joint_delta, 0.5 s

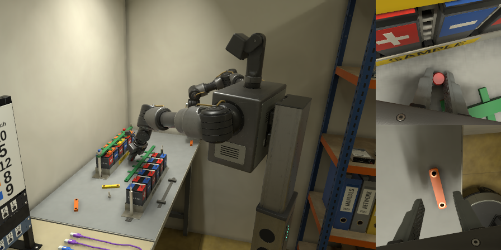R joints 94 47 -122 79 -62 9 5, 553 -450 59, 0 0 -100, -88 -47 0, 44. L joints 80 -13 -118 42 -47 -13 -37, 701 -36 19, 50 -6 -86, -12 -99 0, 17. Torso joints 775. Base. Camera -294 1071 749, 47 -82 -33, -86 -52 5

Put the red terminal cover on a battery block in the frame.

R500500500501500499501500 L519513512538484489515495 B500500500
